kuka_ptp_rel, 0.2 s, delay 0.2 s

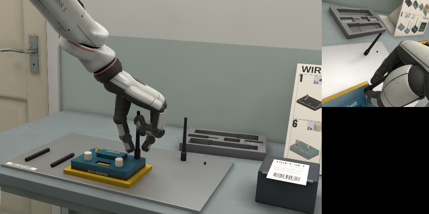R joints 0 0 121 -57 52 74, 573 -89 78, 5 4 -100, 53 -85 0, 5, tips 21 47 177, 22 86 178, 9 61 106, -14 57 94, -30 55 84. Torso joints 371. Base. Camera -298 -369 396, 94 25 -24, 26 -96 4

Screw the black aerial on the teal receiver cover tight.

PTP_REL {A1 3.45, A2 -1.26, A3 1.37, A4 11.55, A5 -7.89, A6 -16.34}
GRIP(5.0)
